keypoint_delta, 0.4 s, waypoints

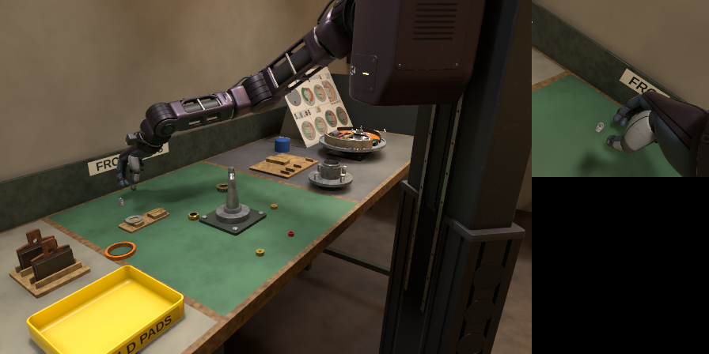R -350 359 882, -12 98 -17, -81 0 59, 23, tips 13 22 105, 20 57 105, 5 57 105, -8 34 56, -18 33 50. Base. Camera 412, 0 36 93, 100 0 0

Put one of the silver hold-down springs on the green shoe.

R480536487499500500499500501t500500500m500500500r500500500l500500500 B500500500
